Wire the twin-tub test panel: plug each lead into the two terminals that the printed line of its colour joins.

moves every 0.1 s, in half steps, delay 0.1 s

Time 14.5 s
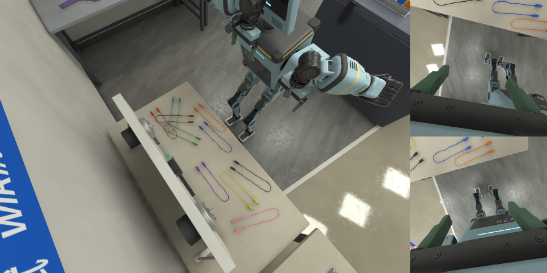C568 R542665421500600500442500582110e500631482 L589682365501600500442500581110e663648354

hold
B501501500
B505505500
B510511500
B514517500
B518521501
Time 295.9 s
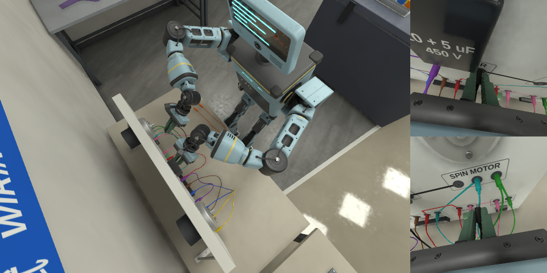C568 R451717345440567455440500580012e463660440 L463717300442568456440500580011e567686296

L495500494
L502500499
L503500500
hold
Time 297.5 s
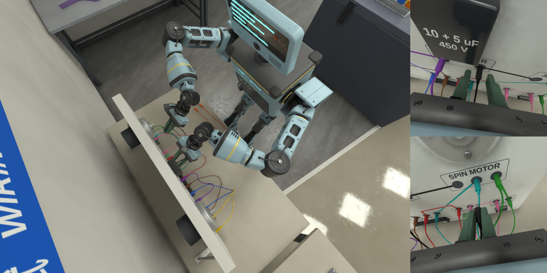C568 R450717344440567455440500580012e463660440 L468714302440567456440500580030e569685294

L593476506508496488500e555478473
L600494499510496487500e564490471
L600506493511496485500e570498471
L602516492511496485500e572504474
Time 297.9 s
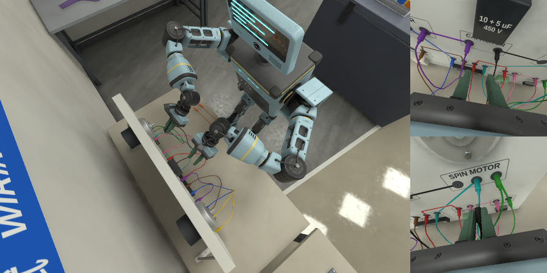C568 R450717344440567455440500580012e463660440 L488710303447574459438500579030e581680288

L602520492511496485500e575506478
L601526494511496485500e577506481
L600528496510496487500
R500500497 L600528499511496488500
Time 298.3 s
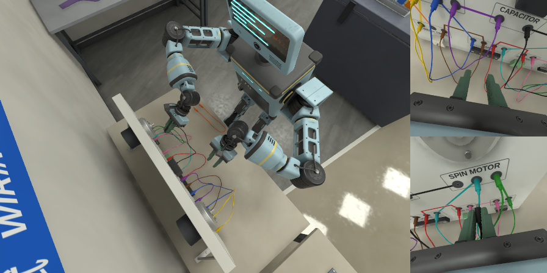C568 R450717344440567455440500580012e463660440 L510714302456582464436500577030e597681283

R501498489 L599528501511496488500
R504500476e509496480 L599528501508496488500
R505500465e513498469 L598528500508498488500
R503500456e515504459 L595526500510498490500
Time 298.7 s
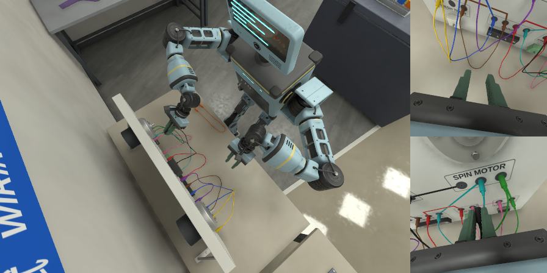C568 R451717340440567456440500580012e465660436 L535720302465588469434500575030e620685281

R500500456 L581522498508498491500
R493498467 L556514493
R492502484 L532508495
R495500494 L512502498
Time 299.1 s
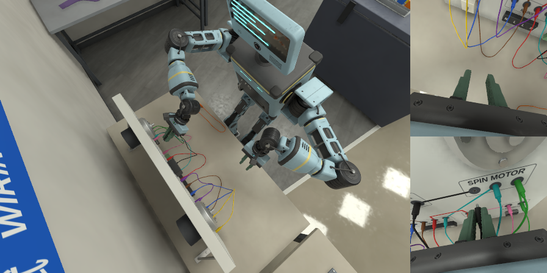C568 R450717333440567456440500580012e467661430 L548724301469591472433500574030e633686283

hold
hold
hold
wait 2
R487500490
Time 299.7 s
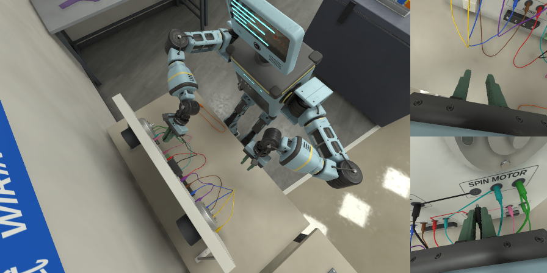C568 R450717332440567455440500580012e467662430 L548724301469591472433500575030e634686284

R475500482
R476500481
R483500486
R485500489
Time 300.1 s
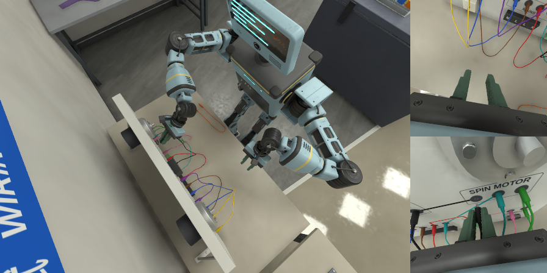C568 R446717329440567456440500580012e467663428 L548724301469591472433500574030e634686284

R485500489
R484500487
R482498484e505502491
R483498486e505498493
